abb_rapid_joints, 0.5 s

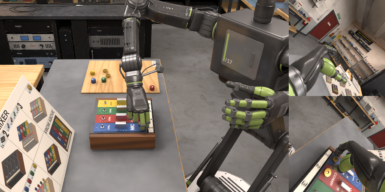R joints 107 42 -125 105 112 -29 -22, 461 -102 94, -2 0 -100, 36 93 -1, 32, tips 15 23 124, 23 70 125, 6 70 125, -10 40 66, -21 39 60. L joints 22 28 19 138 43 -62 92, 469 255 419, 63 -77 9, -76 -64 -13, 96, tips 15 12 123, 21 -106 124, 4 -106 125, -13 -107 122, -28 -104 102. Torso joints 456. Base. Camera 951 600 782, -48 -68 -55, -82 57 2
T_ROB_R: MoveAbsJ [107.1,41.6,-125.2,105.0,112.0,-29.0,-21.5], vmax, fine, tool0;
T_ROB_R: g_MoveTo 32.3;
T_ROB_R: Set_thumb [15.1,23.1,124.2];
T_ROB_R: Set_index [23.2,70.4,124.9];
T_ROB_R: Set_middle [6.1,70.2,124.8];
T_ROB_R: Set_ring [-9.8,40.3,66.1];
T_ROB_R: Set_little [-21.2,39.1,59.9];
T_ROB_L: MoveAbsJ [21.7,27.6,19.2,137.8,43.1,-61.6,91.6], vmax, fine, tool0;
T_ROB_L: g_MoveTo 96.0;
T_ROB_L: Set_thumb [15.0,12.0,123.1];
T_ROB_L: Set_index [21.1,-105.6,124.2];
T_ROB_L: Set_middle [4.0,-106.2,125.3];
T_ROB_L: Set_ring [-12.6,-106.9,121.5];
T_ROB_L: Set_little [-28.2,-104.4,102.2];
Set_torso [455.5];
Set_base [0.0,0.0,0.0];

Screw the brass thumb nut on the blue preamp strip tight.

T_ROB_R: MoveAbsJ [89.1,35.8,-100.7,83.1,127.4,-67.7,-77.6], vmax, fine, tool0;
T_ROB_R: g_MoveTo 23.7;
T_ROB_R: Set_thumb [15.1,28.1,124.2];
T_ROB_R: Set_index [24.2,67.4,124.9];
T_ROB_R: Set_middle [6.1,66.2,124.8];
T_ROB_R: Set_ring [-10.0,40.0,65.7];
T_ROB_R: Set_little [-21.3,39.3,59.4];
T_ROB_L: MoveAbsJ [21.2,27.4,19.4,137.9,43.1,-61.2,91.4], vmax, fine, tool0;
Set_torso [457.4];
Set_base [0.1,0.1,0.0];
